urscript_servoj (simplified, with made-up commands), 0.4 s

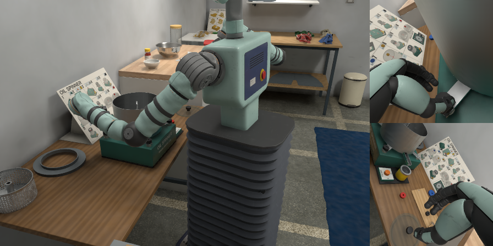R joints -11 66 41 130 132 -106 17, 299 -380 1076, 0 0 -100, 72 69 0, 33, tips 12 16 105, 21 62 105, 5 62 105. L joints 33 28 -1 77 98 -106 -1, 507 234 874, -23 -19 -95, -65 76 1, 30, tips 27 -19 103, 20 -62 105, 5 -62 105. Torso joints 288. Base. Camera -465 1087 1501, 49 -76 -43, -84 -54 -1
right: servoj([-0.1946, 1.1464, 0.7187, 2.2678, 2.2997, -1.8563, 0.2975])
right: rq_move(150)
right: set_thumb([0.012, 0.016, 0.105])
right: set_index([0.021, 0.062, 0.105])
right: set_middle([0.005, 0.062, 0.105])
left: servoj([0.5730, 0.4834, -0.0118, 1.3505, 1.7055, -1.8498, -0.0201])
left: rq_move(160)
left: set_thumb([0.027, -0.019, 0.103])
left: set_index([0.020, -0.062, 0.105])
left: set_middle([0.005, -0.062, 0.105])
set_torso([0.288])
set_base([0.000, 0.000, 0.0000])

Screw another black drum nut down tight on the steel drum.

right: servoj([-0.1903, 1.1526, 0.7157, 2.2675, 2.3005, -1.8540, 0.3018])
left: servoj([0.4841, 0.4753, 0.0133, 1.4894, 1.6006, -1.7933, 0.1106])
left: rq_move(139)
left: set_thumb([0.003, -0.012, 0.104])
left: set_middle([0.005, -0.061, 0.105])
set_torso([0.287])
set_base([0.001, 0.000, -0.0004])
